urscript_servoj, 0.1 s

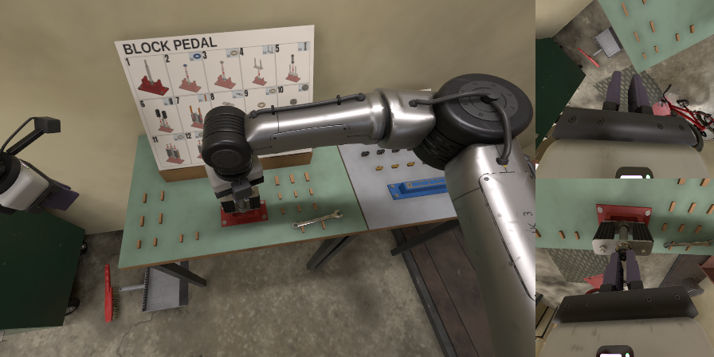R joints 96 15 -97 102 94 -83 72, 460 17 152, 0 0 -100, 25 -97 0, 9. L joints 109 69 -105 115 96 -79 5, 470 345 203, 13 -11 -98, -65 -76 0, 15. Torso joints 272. Base. Head -8 60. Camera 226 -10 604, 49 -7 -87, -14 -99 0
servoj([1.6683, 0.2653, -1.6988, 1.7794, 1.6463, -1.4558, 1.2537]) # right
rq_move(230) # right
servoj([1.8991, 1.2062, -1.8376, 2.0089, 1.6788, -1.3847, 0.0859]) # left
rq_move(214) # left
set_torso([0.272])
set_base([0.000, 0.000, 0.0000])
set_head([-0.1444, 1.0491])

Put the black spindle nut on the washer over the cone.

servoj([1.6682, 0.2519, -1.6977, 1.7650, 1.6501, -1.4540, 1.7933]) # right
rq_move(243) # right
servoj([1.8989, 1.2061, -1.8376, 2.0079, 1.6791, -1.3845, 0.0853]) # left
set_base([0.000, 0.000, 0.0001])
